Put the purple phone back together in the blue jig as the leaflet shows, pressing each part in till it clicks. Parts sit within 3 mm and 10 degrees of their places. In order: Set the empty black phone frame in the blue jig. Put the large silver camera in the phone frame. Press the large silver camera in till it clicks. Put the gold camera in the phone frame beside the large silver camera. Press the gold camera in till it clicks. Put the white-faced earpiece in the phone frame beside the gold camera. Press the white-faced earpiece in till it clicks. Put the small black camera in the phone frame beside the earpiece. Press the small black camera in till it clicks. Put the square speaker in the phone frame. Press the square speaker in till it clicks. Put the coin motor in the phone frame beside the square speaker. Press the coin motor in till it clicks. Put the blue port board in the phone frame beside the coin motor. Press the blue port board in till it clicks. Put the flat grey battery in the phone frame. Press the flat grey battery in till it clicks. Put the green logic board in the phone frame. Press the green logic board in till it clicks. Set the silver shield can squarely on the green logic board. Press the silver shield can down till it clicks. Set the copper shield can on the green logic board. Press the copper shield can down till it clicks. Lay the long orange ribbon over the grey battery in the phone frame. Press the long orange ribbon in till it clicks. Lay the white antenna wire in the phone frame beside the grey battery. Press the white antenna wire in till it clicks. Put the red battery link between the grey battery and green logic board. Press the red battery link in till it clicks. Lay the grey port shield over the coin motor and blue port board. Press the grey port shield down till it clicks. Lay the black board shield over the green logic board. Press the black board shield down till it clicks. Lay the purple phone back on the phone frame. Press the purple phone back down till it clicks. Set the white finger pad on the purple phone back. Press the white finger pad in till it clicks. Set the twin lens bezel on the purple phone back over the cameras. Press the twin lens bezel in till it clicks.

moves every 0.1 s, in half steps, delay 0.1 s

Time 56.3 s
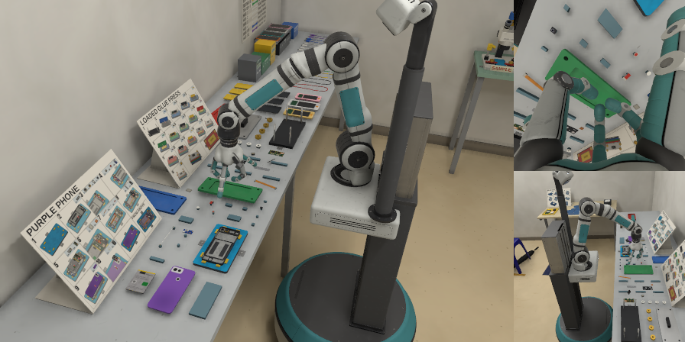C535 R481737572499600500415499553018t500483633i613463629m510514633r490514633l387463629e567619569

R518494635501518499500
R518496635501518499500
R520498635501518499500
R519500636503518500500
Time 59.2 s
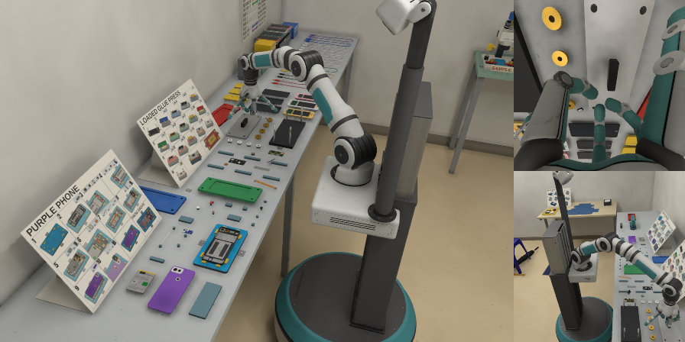C535 R497745713500600500468500595018t500483633i613463629m510514633r490514633l387463629e550654630

hold
R509494517
R516492536
R522496550
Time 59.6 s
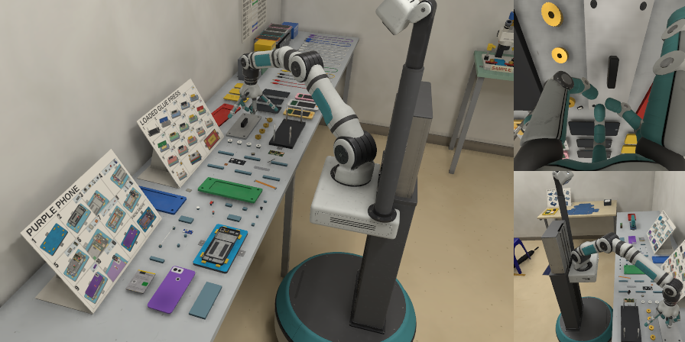C535 R498744715500600500468500595018t500483633i613463629m510514633r490514633l387463629e550655631

R524498554
R515500546
R497502533500500503500
R476504524502500510500
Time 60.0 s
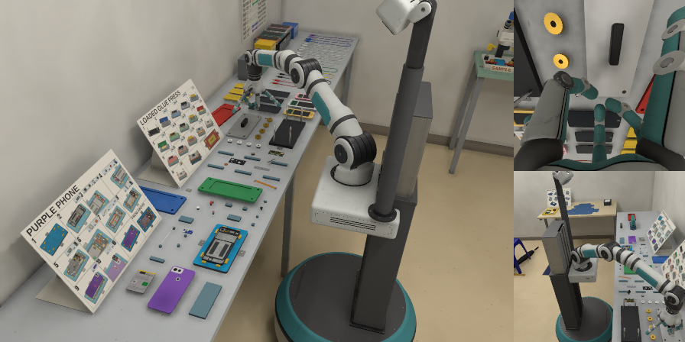C535 R501745726500600500468500595018t500483633i613463629m510514633r490514633l387463629e551665637

R460508520501500520500
R455512516500500535500
R461518513501500544500
R475520510502500540500
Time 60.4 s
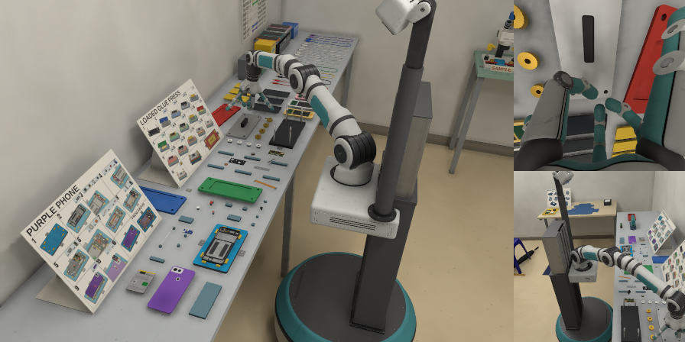C535 R492747731481598499468494595018t500483633i613463629m510514633r490514633l387463629e550672641

R485526505501500528500
R492520500501500514500
R499510499500500506500
hold
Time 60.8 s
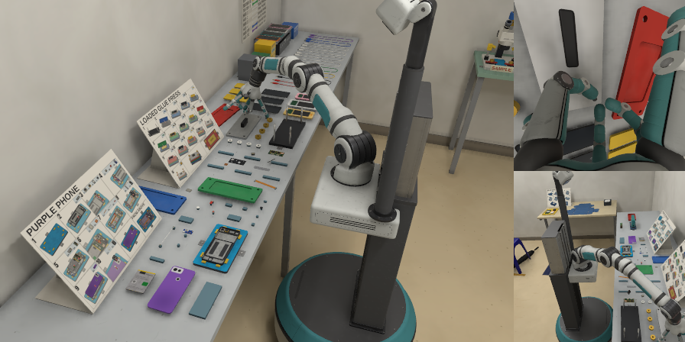C535 R488752732465594500470489595018t500483633i613463629m510514633r490514633l386463628e554671642

R503502497
hold
Rl502500502
R503500497
R515500498
R530502497l501500500
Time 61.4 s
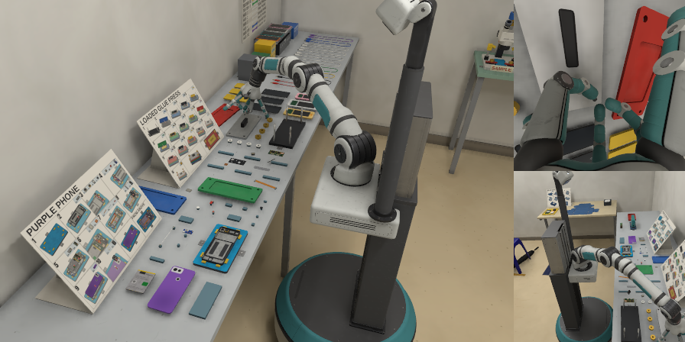C535 R489752732465594500470489595018t500483633i613463629m510514633r490514633l387463629e554671642

R545502489l500500499
R554502479l500501500
R549502461
R536502446499498501500
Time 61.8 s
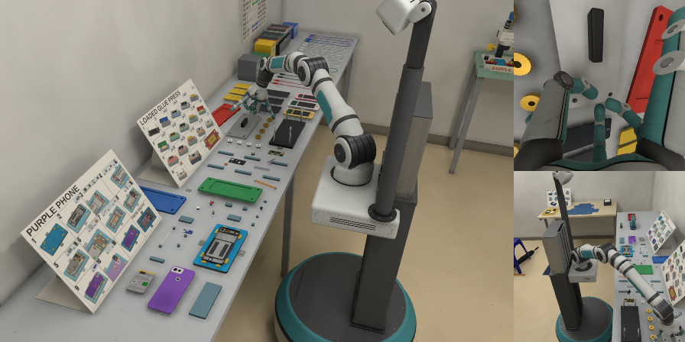C535 R498752730465594500470489595018t500483633i613463629m510514633r490514633l388464630e558664641

R513502436
R494502432l499498498
R484502431l499497498
R480502433499500504500l499497498
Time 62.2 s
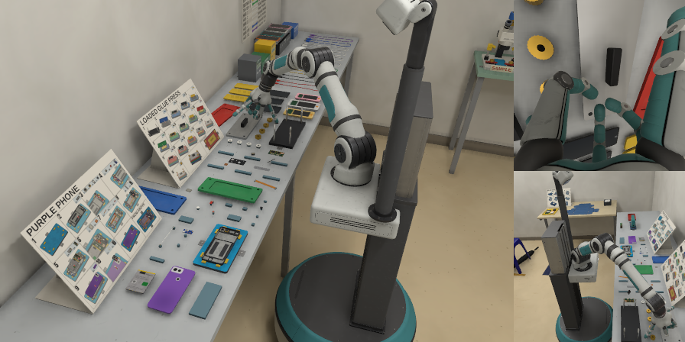C535 R500752717466594500468489594018t500483633i613463629m510514633r490514633l388465630e560652633

R478502432
R478502432l499497498
R478502432499500501500l499497497
R480502433l499497497
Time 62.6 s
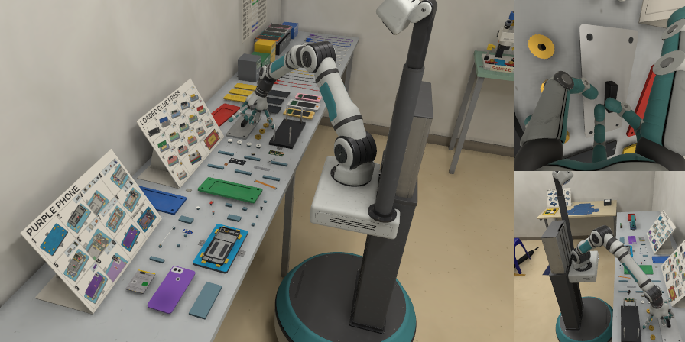C535 R495752703465594500468488594018t500483633i613463629m510514633r490514633l387464629e559644626

R477500433499498504500l499497497
R479500434l499498497
R480502433l498498496
R480502433499500501500l497498495
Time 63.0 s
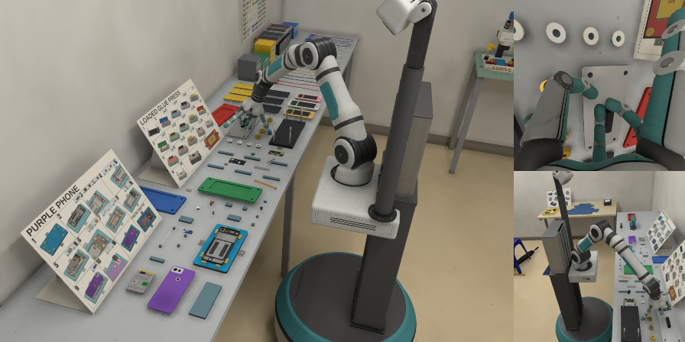C535 R491752690465594499467488594018t500483633i613463629m510514633r490514633l387463629e558639619

R478500432l497498495
R480500433l497498495
R486500433l497498495
R491500435497498503500l496498494
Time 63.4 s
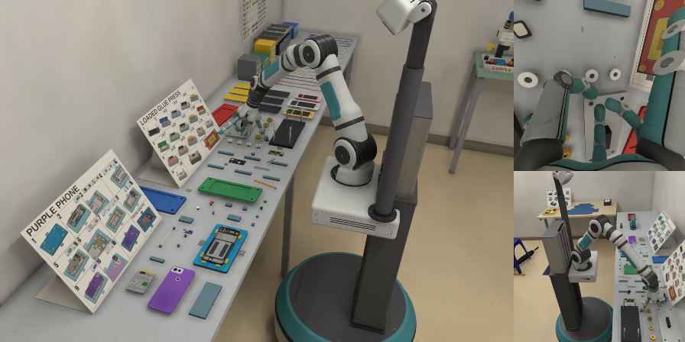C535 R486752676465594499467489594018t500483633i613463629m510514633r490514633l386462627e558634611

R503500435l496498494
R510500436l495498493
R505498435l495499493
R493498437500500503500l495499493
